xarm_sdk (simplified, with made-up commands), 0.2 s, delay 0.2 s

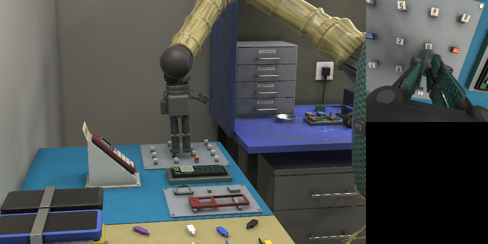R 611 -205 35, -6 1 -100, 10 100 0, 11. Camera 754 1124 440, -11 -96 -25, -99 11 0
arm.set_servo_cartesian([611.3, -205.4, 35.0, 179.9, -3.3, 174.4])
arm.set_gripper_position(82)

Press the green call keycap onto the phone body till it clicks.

arm.set_servo_cartesian([600.7, -180.0, 53.7, 179.8, -3.3, 155.5])
arm.set_gripper_position(45)
